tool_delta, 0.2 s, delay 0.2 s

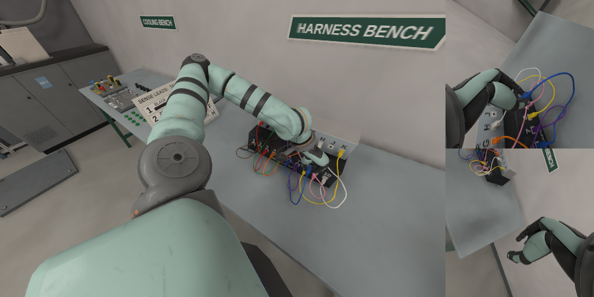R 511 224 -209, 24 97 -8, 30 0 95, 15, tips 13 20 104, 13 59 105, 5 36 62. L 256 416 285, 8 98 17, -89 -1 45, 1, tips 13 -30 104, 14 -49 105, 5 -38 52. Base. Head 62 44. Camera 577, -5 72 69, 100 6 0

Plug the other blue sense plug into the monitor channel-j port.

R500500500500500500501t500500500i500500500m500500500 L406449508503501511499t501488496i502512495m500500500 B500500500
